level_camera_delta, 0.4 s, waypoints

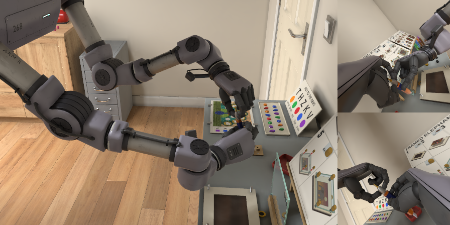R 187 520 835, 28 19 94, 90 -39 -18, 8, tips 15 34 124, 21 58 125, 5 57 125, -12 43 56, -28 40 51. L 184 498 849, 25 91 -32, -43 41 81, 3, tips 15 -33 108, 22 -60 109, 5 -43 73, -11 -40 65, -27 -37 58. Base. Camera 712, -1 49 87, 100 3 0

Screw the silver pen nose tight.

R500499501500500500492t504536482i499484493m500480488r500499500l500500500 L502498498518564476497t501495497i500505497m500500498r500500498l500500499 B501500500
